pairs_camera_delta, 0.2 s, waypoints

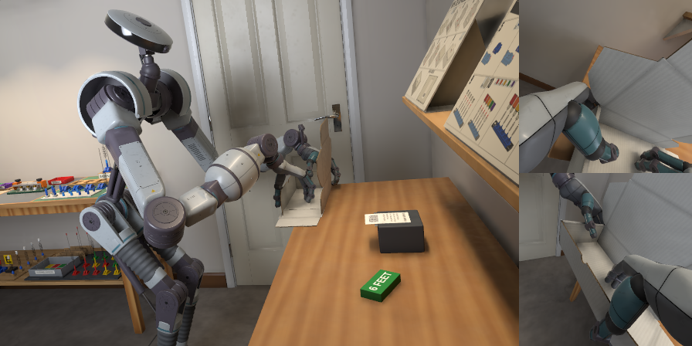R 124 99 1566, 6 96 28, 93 -16 33, 97, tips 21 -2 153, 30 118 154, 6 113 154. L 253 12 1709, -11 68 -73, -97 -23 -7, 83, tips 21 -11 154, 30 -119 155, 6 -110 155. Base. Camera 495, -13 -96 -23

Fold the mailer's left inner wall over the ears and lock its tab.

R: position x=+0 y=+17 z=+3 rotation rx=-0.2 ry=-0.6 rz=+3.7 grip=+7 thumb thumb_x=+0 thumb_y=+0 thumb_z=+0 index index_x=+0 index_y=+0 index_z=-1 middle middle_x=-2 middle_y=+16 middle_z=+2 | L: position x=+36 y=-52 z=+70 rotation rx=+0.6 ry=-0.6 rz=+1.5 grip=-51 thumb thumb_x=+2 thumb_y=-33 thumb_z=-5 index index_x=-1 index_y=+29 index_z=-2 middle middle_x=+0 middle_y=+19 middle_z=-3 | base forward=+0 left=+0 turn_left=+0.0
